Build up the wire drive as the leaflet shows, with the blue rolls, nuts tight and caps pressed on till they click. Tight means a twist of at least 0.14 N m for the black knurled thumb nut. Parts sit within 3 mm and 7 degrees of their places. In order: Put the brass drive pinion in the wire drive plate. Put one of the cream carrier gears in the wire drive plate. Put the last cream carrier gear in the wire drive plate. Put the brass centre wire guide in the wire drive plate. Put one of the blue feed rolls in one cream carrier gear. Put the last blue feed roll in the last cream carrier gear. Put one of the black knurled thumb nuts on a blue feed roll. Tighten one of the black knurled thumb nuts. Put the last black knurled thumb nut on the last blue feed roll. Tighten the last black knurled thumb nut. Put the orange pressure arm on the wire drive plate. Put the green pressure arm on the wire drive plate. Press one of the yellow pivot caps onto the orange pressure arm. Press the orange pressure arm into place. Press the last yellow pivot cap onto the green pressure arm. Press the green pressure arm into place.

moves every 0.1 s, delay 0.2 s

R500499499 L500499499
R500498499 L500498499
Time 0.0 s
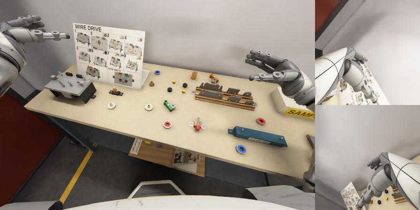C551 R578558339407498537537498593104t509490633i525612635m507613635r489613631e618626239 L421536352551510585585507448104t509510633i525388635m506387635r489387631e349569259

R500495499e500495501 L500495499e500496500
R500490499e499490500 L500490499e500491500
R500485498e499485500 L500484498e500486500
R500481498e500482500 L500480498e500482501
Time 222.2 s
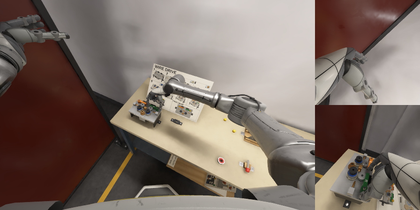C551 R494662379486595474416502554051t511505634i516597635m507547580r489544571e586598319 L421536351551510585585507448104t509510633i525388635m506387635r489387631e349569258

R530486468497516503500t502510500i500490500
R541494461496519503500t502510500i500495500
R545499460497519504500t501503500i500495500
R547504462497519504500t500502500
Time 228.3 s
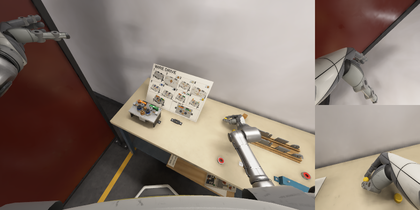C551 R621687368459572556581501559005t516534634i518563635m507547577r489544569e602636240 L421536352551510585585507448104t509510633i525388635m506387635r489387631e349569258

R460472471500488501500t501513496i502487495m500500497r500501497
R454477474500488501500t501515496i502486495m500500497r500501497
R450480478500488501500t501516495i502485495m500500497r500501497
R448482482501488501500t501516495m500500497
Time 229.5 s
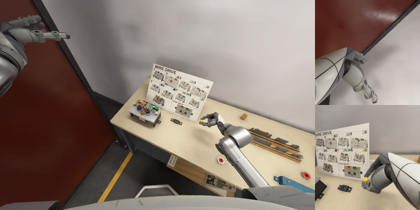C551 R564661349438572531546501589005t516534634i518562635m507548568r488547560e608631226 L421536352551510585585507448104t509510633i525388635m506387635r489387631e349570259

R445492513500489501500t502516495
R445492516500488501500t502516495
R445493518500488500500t502516495
R446494520500489500500t502516495
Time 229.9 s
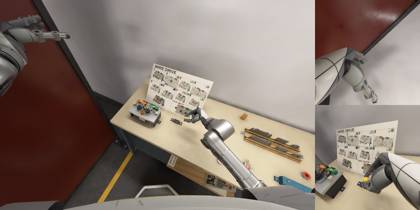C551 R540658353434572521532502595005t516534634i518562635m507548568r488547560e603635239 L421536352551510585585507448104t509510633i525388635m506387635r489387631e349569259

R447495522500489500500
R448495523500489501500
R449495525500489501500e479494552
R450495528500489500500e478490553
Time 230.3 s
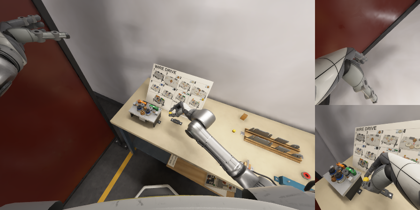C551 R518656361431572510516502599005t516534634i518562635m507548568r488547560e595637257 L421536352551510585585507448104t509510633i525388635m506387635r489387631e349569259

R451496530500489500500e475487553
R452497531500490500500e472484552
R453498532500490500500e470481551
R455498534501490500500
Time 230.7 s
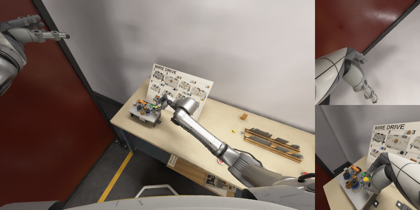C551 R496655372430572498500502600005t516534634i518562635m507548568r488547560e586634278 L421536352551510585585507448104t509510633i525388635m506387635r489387631e349569258

R457500535501489501500
R463503533500489501500
R471506528500490500500
R483509519501492500500
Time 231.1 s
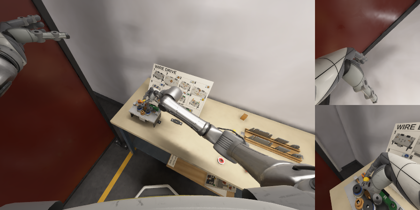C551 R477655385432572487484502599005t516534634i518562635m507548568r488547560e573625299 L421536351551510585585507448104t509510633i525388635m506387635r489387631e349569258

R493512511501494500500
R499508504
R501502500
Rt502514496i501488496
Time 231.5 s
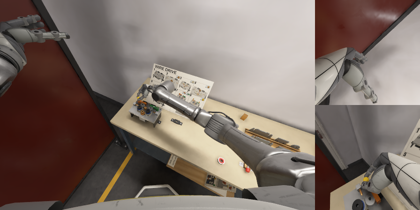C551 R468659393434572478471502596005t516534634i518562635m507548568r488547560e565615311 L421536351551510585585507448104t509510633i525388635m506387635r489387631e350569258

Rt502508498i500493498
Rt502507498i500495498
Rt502506498
R502499499t502506498m500500501r500499501
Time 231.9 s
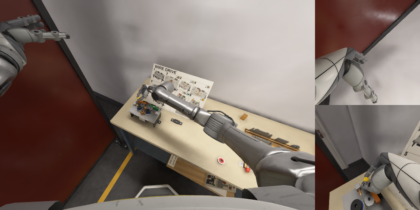C551 R468660394434572478471502596005t516534634i517563635m507548568r488547560e564614311 L421536351551510585585507448104t509510633i525388635m506387635r489387631e349569258

Ri501493498
hold
R502498498
hold
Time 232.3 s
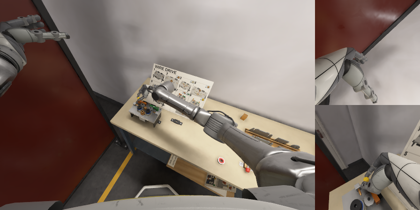C551 R468660394434572478471502596006t516534633i517563635m507548569r488546561e564614311 L421536351551510585585507448104t509510633i525388635m506387635r489387631e349569258

hold
R501500499502500501500t502511497i502489496
R501502499503500501500t503517495i503483494
R501504498t503517495
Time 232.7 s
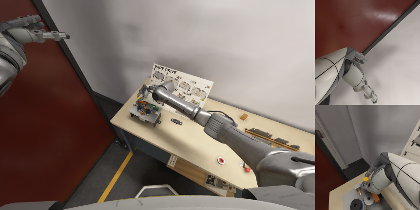C551 R468660394434572478471502596006t516534633i517563635m507548569r488546561e565614311 L421536351551510585585507448104t509510633i525388635m506387635r489387631e349569258

R500504498m500500499
R501504499501500500500r500501499
R501504499
R501505499
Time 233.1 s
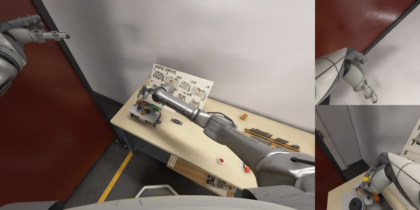C551 R468662394433572480471499596004t516535633i517563635m507548568r488546561e564615310 L421536351551510585585507448104t509510633i525388635m506387635r489387631e349569258

R501506499
R501507499
R502509499t503521493i503480492
R502510499t503524491i504476489
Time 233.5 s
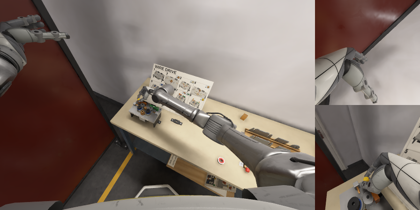C551 R468664394433572481471498596004t516535633i518563635m507548568r488547560e563616310 L421536351551510585585507448104t509510633i525388635m506387635r489387631e349569258

R502510499t504528489i505472487
Rt504530487i506469484
Rt505534484i506468482
R503501499t505535483i506466481
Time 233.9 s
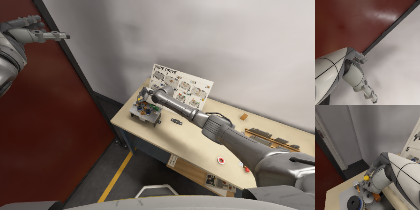C551 R468666394433572480470498596002t516536633i519561635m507548568r488547560e563616311 L421536352551510585585507448104t509510633i525388635m506387635r489387631e350569259

R504497499t505535483
R504494500t505535483
R504491500t505534483
Rt505535483
